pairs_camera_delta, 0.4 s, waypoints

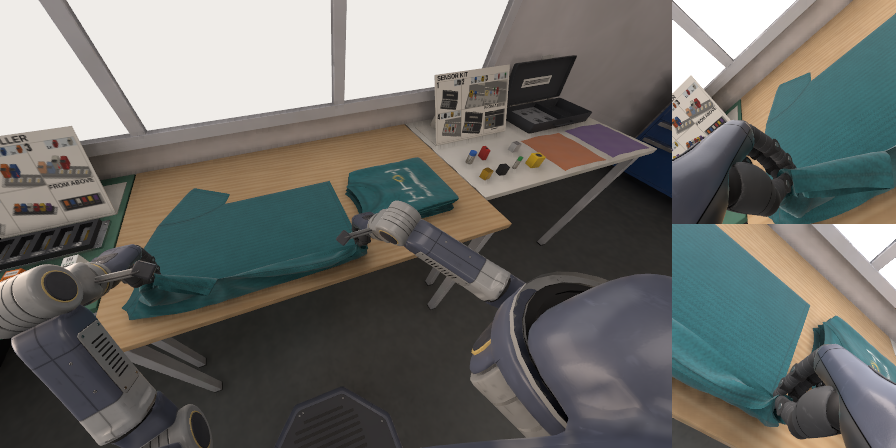R 69 56 699, 0 65 76, -32 -72 62, 0, tips 15 50 120, 20 59 126, 4 53 124, -12 50 121, -27 52 109. L -399 119 529, -4 58 82, 32 78 -54, 0, tips 15 -49 120, 23 -57 126, 5 -56 125, -12 -50 122, -27 -52 109. Base. Camera 1455, 0 -65 -76

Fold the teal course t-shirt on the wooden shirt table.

R: position x=+0 y=+0 z=+0 thumb thumb_x=+5 thumb_y=+25 thumb_z=-15 index index_x=+0 index_y=-25 index_z=-11 middle middle_x=+1 middle_y=-8 middle_z=-4 ring ring_x=+0 ring_y=+0 ring_z=+0 little little_x=+0 little_y=+0 little_z=+0 | L: position x=+0 y=+0 z=-1 rotation rx=-0.1 ry=+0.1 rz=-0.1 thumb thumb_x=+5 thumb_y=-25 thumb_z=-15 index index_x=-4 index_y=+22 index_z=-10 middle middle_x=+0 middle_y=+11 middle_z=-5 ring ring_x=+0 ring_y=+0 ring_z=+0 little little_x=+0 little_y=-1 little_z=+0 | base forward=+0 left=+0 turn_left=+0.0
